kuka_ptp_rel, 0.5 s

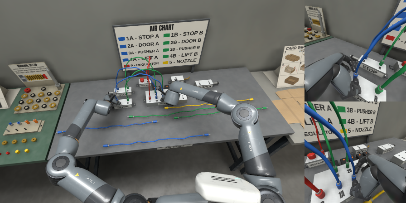R joints 106 32 -102 65 -105 55 -59, 728 32 48, 34 42 -84, 73 -69 -5, 8, tips 17 29 107, 25 62 109, 6 45 64, -14 42 57. L joints 80 82 -87 78 -94 32 -96, 727 340 48, 43 -51 -74, -69 -71 9, 8, tips 18 -29 107, 25 -62 109, 6 -45 64, -13 -42 57. Torso joints 516. Base. Camera 33 140 854, 64 -3 -77, -8 -100 -3

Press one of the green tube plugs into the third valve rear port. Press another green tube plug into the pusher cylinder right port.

R: PTP_REL {A1 1.22, A2 8.59, A3 1.61, A4 7.90, A5 2.79, A6 -0.06, A7 -0.84}
R: GRIP(10.6)
R: SET_thumb({thumb_x 0.0, thumb_y 1.1, thumb_z -0.1})
R: SET_middle({middle_x 0.0, middle_y -0.6, middle_z 6.1})
R: SET_ring({ring_x 0.4, ring_y -1.1, ring_z 6.3})
L: PTP_REL {A1 1.84, A2 3.63, A3 1.71, A4 -0.51, A5 6.38, A6 8.74, A7 -9.03}
L: GRIP(9.8)
L: SET_thumb({thumb_x -1.1, thumb_y -0.5, thumb_z -0.1})
L: SET_middle({middle_x 0.0, middle_y 0.6, middle_z 6.3})
L: SET_ring({ring_x 0.2, ring_y 0.0, ring_z 5.3})
